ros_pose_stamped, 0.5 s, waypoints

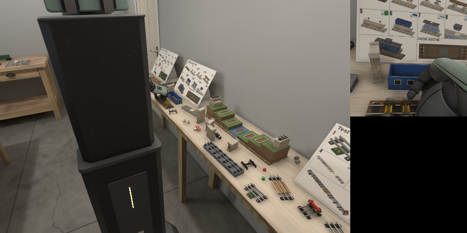R 720 -474 33, 47 -18 -86, -33 -94 2, 33, tips 19 20 149, 19 92 150, 8 52 89, -13 48 79. Base. Camera -668 50 692, 79 -36 -50, -43 -90 -1
pose: {position: {x: 0.7200, y: -0.4742, z: 0.0332}, orientation: {x: 0.952, y: -0.158, z: 0.258, w: 0.053}}
gripper: {position: 0.0330}
thumb: {thumb_x: 0.0194, thumb_y: 0.0200, thumb_z: 0.1487}
index: {index_x: 0.0194, index_y: 0.0922, index_z: 0.1501}
middle: {middle_x: 0.0082, middle_y: 0.0520, middle_z: 0.0888}
ring: {ring_x: -0.0134, ring_y: 0.0484, ring_z: 0.0793}
base: {forward: 0.0000, left: 0.0000, turn_left: 0.000}

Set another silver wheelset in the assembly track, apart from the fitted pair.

pose: {position: {x: 0.7057, y: -0.4687, z: 0.0653}, orientation: {x: 0.952, y: -0.158, z: 0.258, w: 0.053}}
gripper: {position: 0.0331}
thumb: {thumb_x: 0.0192, thumb_y: 0.0199, thumb_z: 0.1487}
index: {index_x: 0.0194, index_y: 0.0926, index_z: 0.1501}
middle: {middle_x: 0.0082, middle_y: 0.0520, middle_z: 0.0890}
ring: {ring_x: -0.0134, ring_y: 0.0489, ring_z: 0.0792}
